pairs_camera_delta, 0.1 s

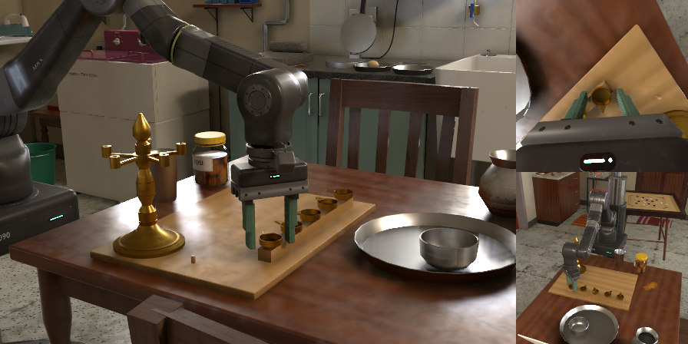R 19 103 1058, 2 96 27, -94 11 -32, 55. Base. Camera 1181, -2 -96 -27

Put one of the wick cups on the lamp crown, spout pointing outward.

position x=+0 y=-1 z=+0 rotation rx=+0.0 ry=+0.0 rz=-0.1 grip=-40 | base forward=+0 left=+0 turn_left=+0.0
